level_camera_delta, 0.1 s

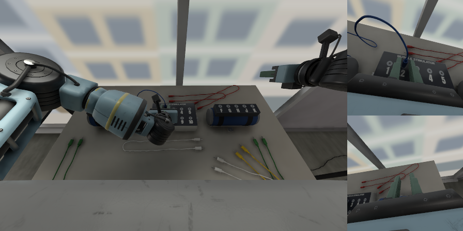R 353 259 380, -6 58 81, 100 0 8, 25. L -40 426 359, 1 48 88, 100 0 0, 22. Base. Head 0 54. Camera 1306, 0 81 59, 100 0 0

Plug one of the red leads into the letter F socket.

R500500500 L500496487499500500500 B500500500
